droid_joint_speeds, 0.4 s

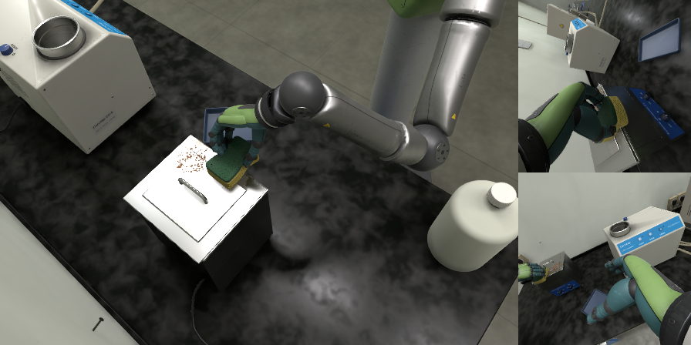R joints 50 30 -16 112 67 -85 67, 548 -100 405, -6 81 -59, 100 2 -8, 96, tips 15 -12 123, 21 106 124, 4 106 125, -13 107 122, -28 104 102. L joints 38 42 -3 100 59 -89 -53, 595 376 281, 40 27 -88, -52 85 3, 41, tips 15 -17 125, 20 -73 126, 4 -71 126, -12 -64 122, -27 -66 109. Camera 615 850 1000, -6 -50 -86, -96 25 -8

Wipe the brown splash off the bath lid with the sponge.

[0.00, 0.00, 0.00, 0.00, 0.00, 0.00, 0.00, 0.00, 0.000, 0.000, 0.000, 0.000, 0.000, 0.000, 0.000, 0.000, 0.000, 0.000, 0.000, 0.000, 0.000, 0.000, 0.000, -0.05, 0.00, 0.03, 0.12, 0.06, -0.08, 0.14, 0.73, 0.000, 0.000, 0.000, 0.000, 0.000, 0.000, 0.000, 0.000, 0.000, 0.000, 0.000, 0.000, 0.000, 0.000, 0.000]
